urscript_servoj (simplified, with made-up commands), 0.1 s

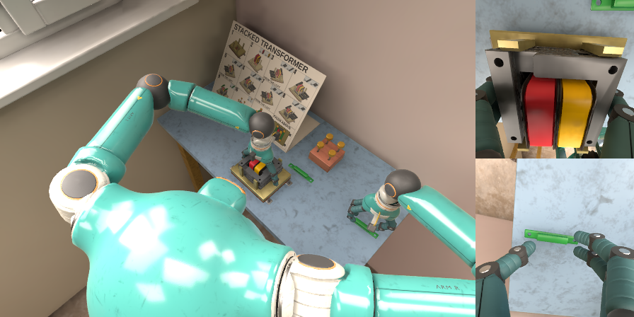R joints 43 95 -53 125 -93 69 143, 321 -370 59, 0 4 -100, 16 99 4, 51, tips 0 -34 145, 12 33 147, -12 33 146. L joints 91 28 -87 96 -95 76 -29, 393 -19 43, 1 1 -100, -43 -90 -1, 110, tips 0 71 147, 12 -57 146, -12 -57 146. Torso joints 485. Base. Camera -96 -184 916, 48 24 -84, 37 -93 -6
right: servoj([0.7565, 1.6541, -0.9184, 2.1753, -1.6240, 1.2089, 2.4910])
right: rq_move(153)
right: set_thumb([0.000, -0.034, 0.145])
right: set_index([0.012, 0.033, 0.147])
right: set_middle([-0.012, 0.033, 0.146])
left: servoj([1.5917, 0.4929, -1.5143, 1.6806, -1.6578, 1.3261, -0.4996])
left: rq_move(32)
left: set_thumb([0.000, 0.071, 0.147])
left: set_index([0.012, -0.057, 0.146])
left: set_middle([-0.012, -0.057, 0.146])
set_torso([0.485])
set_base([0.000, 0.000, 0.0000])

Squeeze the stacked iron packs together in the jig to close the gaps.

right: servoj([0.7569, 1.6544, -0.9180, 2.1749, -1.6234, 1.2086, 2.4902])
right: rq_move(152)
right: set_index([0.012, 0.034, 0.146])
right: set_middle([-0.012, 0.034, 0.146])
left: servoj([1.5902, 0.4922, -1.5139, 1.6799, -1.6590, 1.3223, -0.5011])
left: rq_move(162)
left: set_thumb([0.000, 0.032, 0.151])
left: set_index([0.012, -0.027, 0.146])
left: set_middle([-0.012, -0.029, 0.146])
set_base([0.000, 0.000, -0.0001])
